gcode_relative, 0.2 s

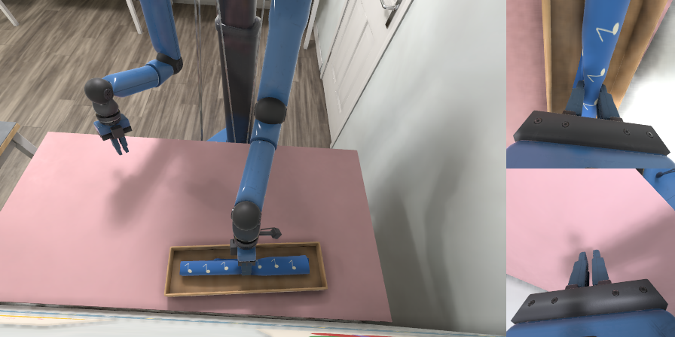R 447 -270 876, 27 4 -96, -81 55 -21, 12. L 701 265 809, 39 12 -91, 87 28 41, 26. Camera 826 288 1624, -50 -10 -86, -26 97 4

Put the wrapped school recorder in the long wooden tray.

T1 G91 G1 X-0.1 Y0.0 Z0.0
T2 G91 G1 X11.8 Y3.9 Z-2.9 A0.0 B0.0 C0.0 S0.4
